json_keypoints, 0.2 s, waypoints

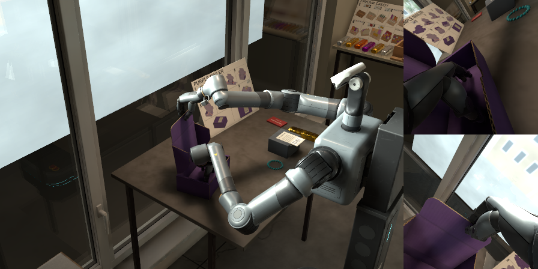R 697 147 286, 20 5 -98, 96 20 20, 0, tips 16 39 123, 24 52 125, 6 53 124, -13 54 121. L 579 135 17, 3 -2 -100, -43 90 -3, 94, tips 17 8 123, 29 -102 125, 6 -102 124, -17 -101 121. Camera -402 1477 1263, 51 -68 -53, -80 -60 0
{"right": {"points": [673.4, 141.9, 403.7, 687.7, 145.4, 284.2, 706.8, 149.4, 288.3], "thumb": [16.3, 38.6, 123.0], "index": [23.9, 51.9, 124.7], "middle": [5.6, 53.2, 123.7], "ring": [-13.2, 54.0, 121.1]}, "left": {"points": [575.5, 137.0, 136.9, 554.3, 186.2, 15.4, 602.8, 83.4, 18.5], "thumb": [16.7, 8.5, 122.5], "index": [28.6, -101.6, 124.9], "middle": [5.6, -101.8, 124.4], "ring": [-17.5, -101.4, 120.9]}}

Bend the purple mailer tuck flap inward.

{"right": {"points": [649.7, 136.6, 398.7, 675.9, 142.4, 281.3, 694.5, 146.4, 287.4], "thumb": [20.6, 67.6, 108.8], "index": [21.9, 33.0, 115.6], "middle": [5.6, 47.0, 119.9], "ring": [-13.2, 49.0, 119.2]}, "left": {"points": [577.8, 138.1, 117.8, 556.8, 182.3, -2.3, 598.5, 92.8, -2.0], "thumb": [15.4, 2.6, 123.5], "index": [29.1, -101.9, 125.0], "middle": [5.6, -97.8, 126.5], "ring": [-17.7, -101.6, 120.9]}}
